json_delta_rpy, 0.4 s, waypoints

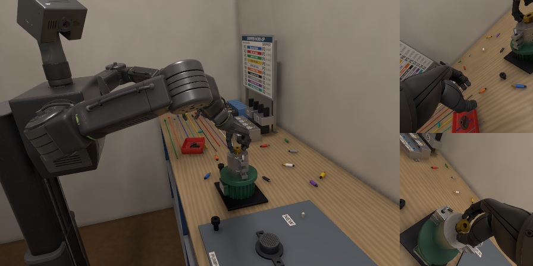R 563 -4 190, -1 -1 -100, 98 18 -1, 31, tips 11 18 104, 20 62 105, 5 61 105, -8 34 49, -18 34 44. L 452 272 240, 0 0 -100, -100 0 0, 32, tips 12 -17 104, 20 -61 105, 5 -62 105, -8 -34 56, -18 -33 50. Base. Camera 284 -818 604, 17 91 -37, 97 -22 -9

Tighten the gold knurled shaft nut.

{"right": {"position": {"x": 0.7, "y": 0.7, "z": 1.2}, "rotation": {"roll": 0.4, "pitch": -0.4, "yaw": 52.9}, "grip": 0.47, "thumb": {"thumb_x": 0.3, "thumb_y": -4.0, "thumb_z": -0.8}, "index": {"index_x": 0.0, "index_y": 2.2, "index_z": 0.0}, "middle": {"middle_x": 0.0, "middle_y": 2.9, "middle_z": 0.0}, "ring": {"ring_x": -1.0, "ring_y": 0.7, "ring_z": 4.6}, "little": {"little_x": -0.4, "little_y": -1.3, "little_z": 5.5}}, "left": {"position": {"x": 0.1, "y": 0.3, "z": -0.3}, "thumb": {"thumb_x": 0.1, "thumb_y": 0.1, "thumb_z": 0.0}, "index": {"index_x": 0.0, "index_y": 0.8, "index_z": -0.1}, "middle": {"middle_x": 0.0, "middle_y": -0.7, "middle_z": -0.1}, "little": {"little_x": -0.6, "little_y": 0.0, "little_z": -0.4}}, "base": {"forward": 0.0, "left": -0.2, "turn_left": 0.0}}
